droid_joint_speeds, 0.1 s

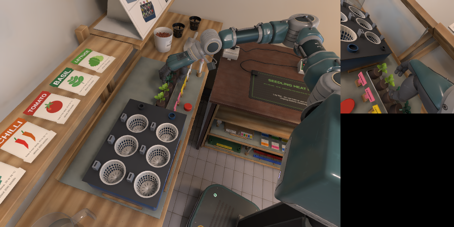R joints 79 72 -89 109 85 -33 -8, 552 -219 144, 20 8 -98, 72 66 20, 48, tips 15 15 124, 24 79 125, 6 79 125, -10 40 65, -22 39 59. Torso joints 687. Base. Camera 277 320 731, 26 -53 -81, -87 -50 5

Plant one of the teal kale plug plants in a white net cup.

[-0.17, 0.00, 0.07, -0.38, 0.50, 0.16, -0.65, 0.50, -0.010, -0.011, 0.000, 0.000, 0.000, 0.000, 0.000, 0.000, 0.000, 0.000, 0.000, 0.000, 0.000, 0.000, 0.000, 0.000, 0.000, 0.000, 0.00]
